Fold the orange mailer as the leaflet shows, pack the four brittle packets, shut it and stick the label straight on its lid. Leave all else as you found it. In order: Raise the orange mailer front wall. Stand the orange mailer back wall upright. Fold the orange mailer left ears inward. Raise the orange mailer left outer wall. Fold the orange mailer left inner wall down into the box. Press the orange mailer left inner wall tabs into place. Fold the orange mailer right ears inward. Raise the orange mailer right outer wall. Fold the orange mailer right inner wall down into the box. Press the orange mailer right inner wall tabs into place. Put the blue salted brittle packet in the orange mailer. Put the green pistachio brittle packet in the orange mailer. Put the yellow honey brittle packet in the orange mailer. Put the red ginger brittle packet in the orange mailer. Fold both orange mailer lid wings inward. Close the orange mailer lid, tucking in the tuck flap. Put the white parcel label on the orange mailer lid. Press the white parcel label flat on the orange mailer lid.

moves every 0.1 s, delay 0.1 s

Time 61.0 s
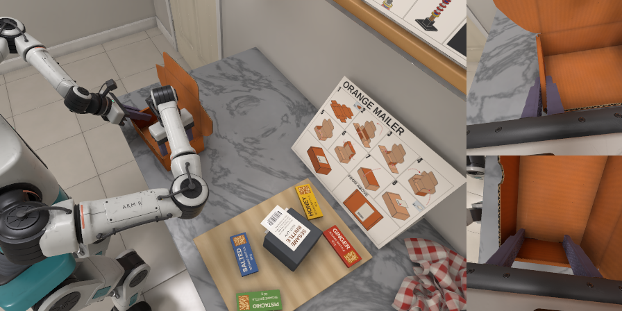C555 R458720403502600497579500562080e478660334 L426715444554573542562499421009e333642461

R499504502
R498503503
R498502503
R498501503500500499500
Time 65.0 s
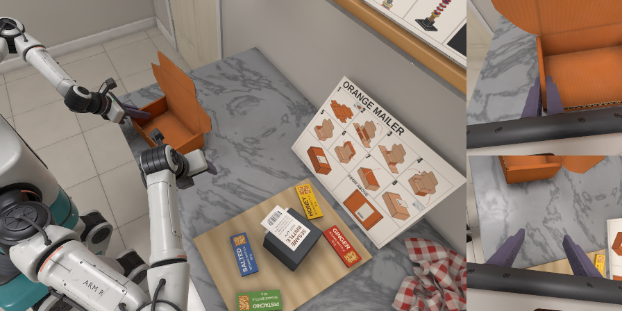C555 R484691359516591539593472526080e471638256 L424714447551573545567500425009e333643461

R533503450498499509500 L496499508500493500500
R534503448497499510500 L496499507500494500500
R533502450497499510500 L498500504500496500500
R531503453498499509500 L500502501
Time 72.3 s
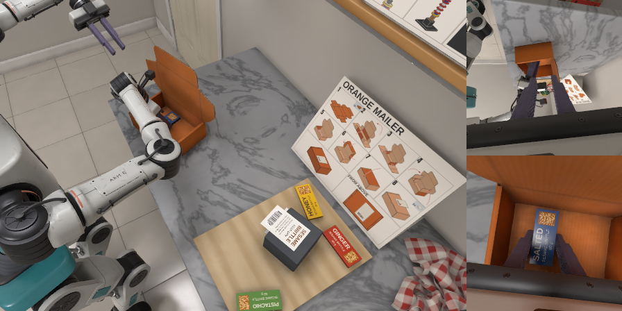C555 R440721441524593526574500433047e461658358 L402674484561558445567500574030e315638462

hold
R500501500500500500515
R500501500500500500513
hold
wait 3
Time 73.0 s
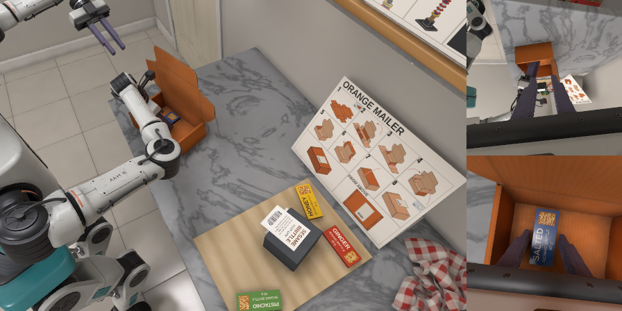C555 R440721441524593526574500433060e461658358 L403674484561558445567500574030e315638462

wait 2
R499472499
R499445495
R509444485500502500500
R523459473499504500500
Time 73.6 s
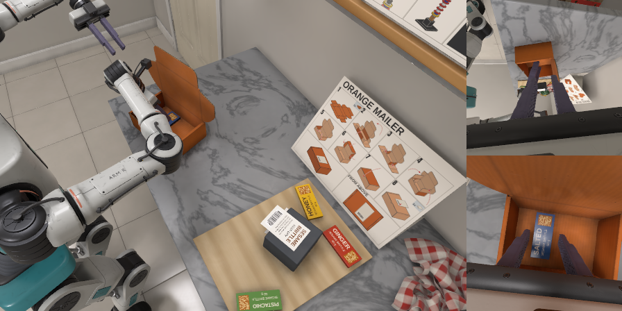C555 R441704438525593527574500432060e465650357 L402673484561558445567500574030e315638462

R537476463499506500500
R545488457500507500500
R548494454499507500500
R548495454499507501500
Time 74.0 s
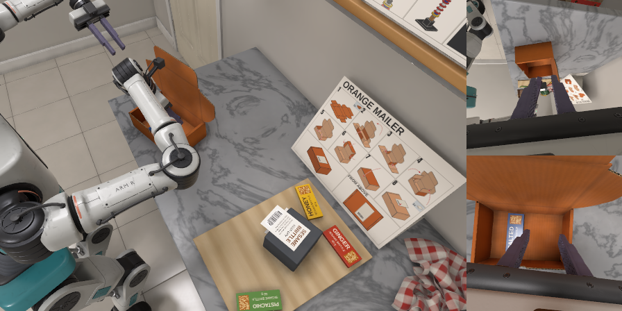C555 R459696420527593525567500426060e478647340 L403674484561558445567500574030e315638462

R546496456499507500500
R544496458499507500500
R541496454499507500500
R538497448499508500500
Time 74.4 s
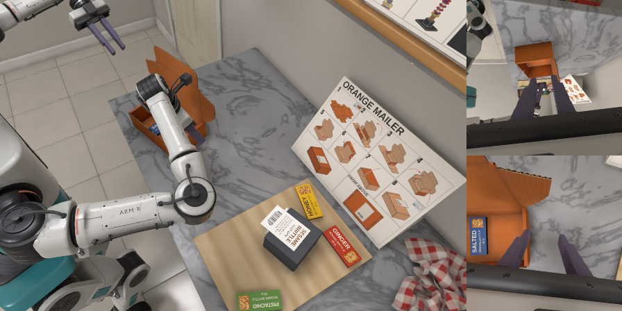C555 R479694401529593522559501419060e485647318 L403674484561558445567500574030e315638462

R531498442499508500500
R525499439499508500500
R522499438499509500500
R521500438499509500500
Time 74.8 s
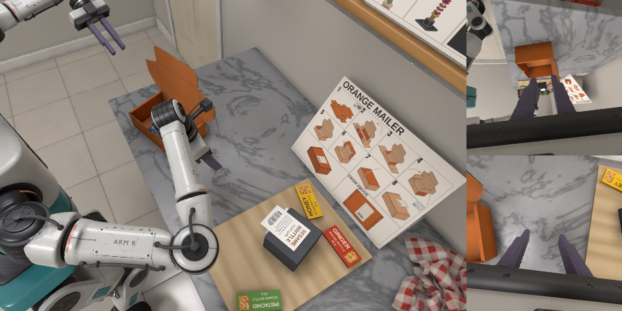C555 R491693375531593518548500412060e486646291 L403674484561558445567500574030e315638462

R521500437499509500500
R521499438499508500500
R521499441500508500500
R520500443500508500500
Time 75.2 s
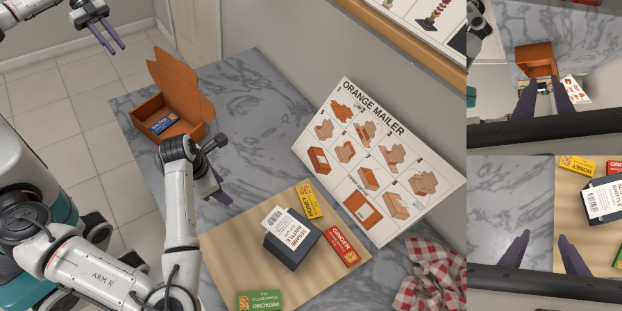C555 R500693348534593514537500407060e476641264 L403674484561558445567500574030e315638462

R520500442499508500500
R521499439499508500500
R521499438499509500500e461486461
R521499437500509500500e460489467
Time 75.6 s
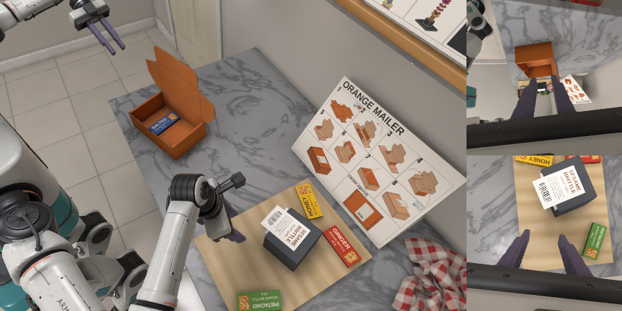C555 R508693324535593509527500404060e464636249 L403674484561558445567500574030e315638462

R522499437500508500500e462492473
R521501438499508500500
R519506445499508500500
R516509454499507500500
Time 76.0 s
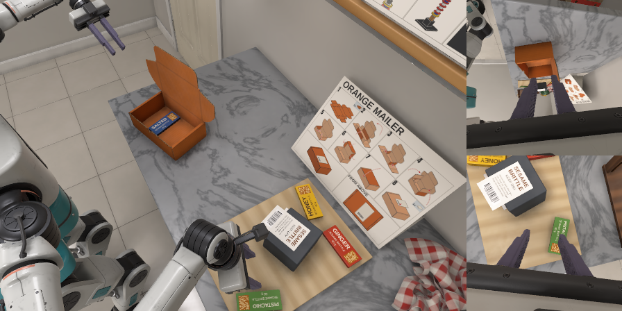C555 R519694294536593505513500401060e445631235 L402674484561558445567500574030e315638462

R509507473
R502502491
hold
R500500501
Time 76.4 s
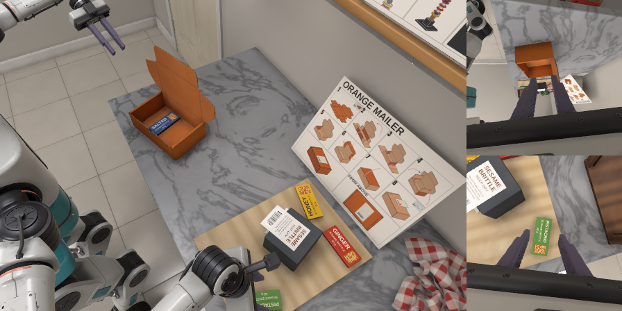C555 R521695287536593503510500400060e442630234 L403674484561558445567500574030e315638462

R500504501500500500510
R499519501
R498535500500501500500
R499542500e505503502
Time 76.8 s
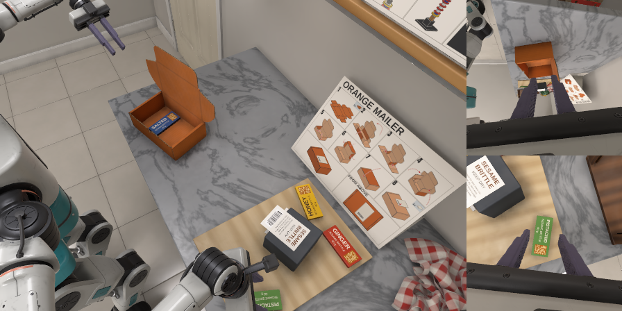C555 R520704288535593503509500400066e443629234 L403674484561558445567500574030e315638462

R499541500
R500532500
R500523500
R500512500
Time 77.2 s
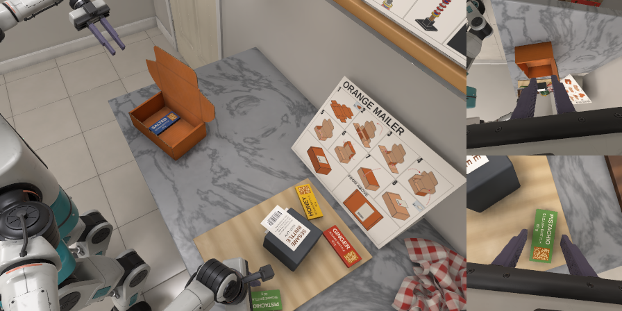C555 R520717288536593503509500400070e446630235 L403674484561558445567500574030e315638462

hold
R500500500
hold
R500500500500500500471
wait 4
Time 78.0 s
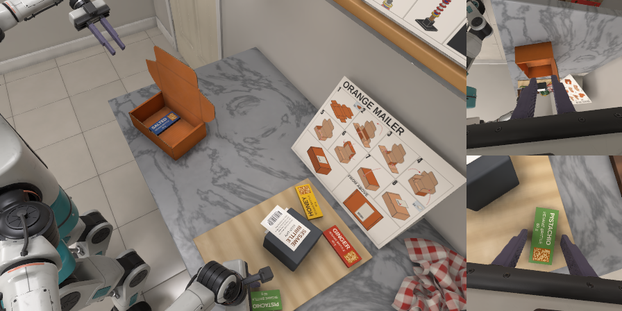C555 R520719288536593503509500400070e447631236 L403674484561558445567500574030e315638462

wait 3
R500500500500500500491
hold
hold
R500474500
R500448500e488499494
